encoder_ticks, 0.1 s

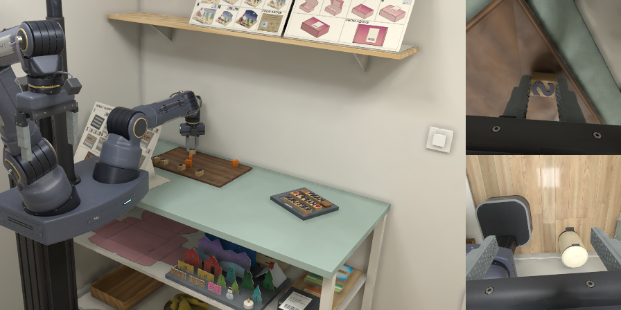R joints 12 6 3 65 -21 105 -15, 387 -401 501, 0 0 -100, 0 -100 0, 110. L joints 89 70 -63 33 66 76 19, -80 804 31, 0 0 -100, 67 74 0, 29. Torso joints 580. Base. Camera 1219 -1094 892, -46 81 -36, 86 51 5
2181,2118,2078,2785,1812,3241,1875,110,3062,2841,1333,2421,2802,2911,2267,29,580,0,0,2048

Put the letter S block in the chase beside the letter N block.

2181,2118,2078,2784,1812,3241,1875,110,3058,2827,1332,2429,2796,2921,2265,21,580,0,0,2048
